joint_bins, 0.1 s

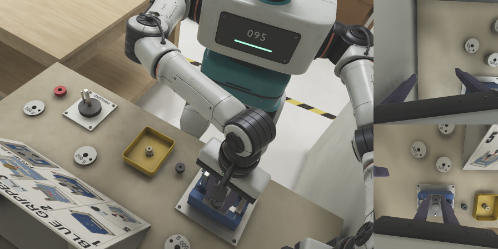R joints 102 -3 -91 57 -79 95 -102, 519 42 94, 0 0 -100, -31 -95 0, 33. L joints 85 15 -46 42 53 -113 17, 626 241 99, 0 0 -100, 0 -100 0, 128. Torso joints 239. Camera 811 6 702, -60 -13 -79, -34 93 10

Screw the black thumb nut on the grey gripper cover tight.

128 128 128 128 128 128 128 54 128 128 128 128 128 128 128 255 128
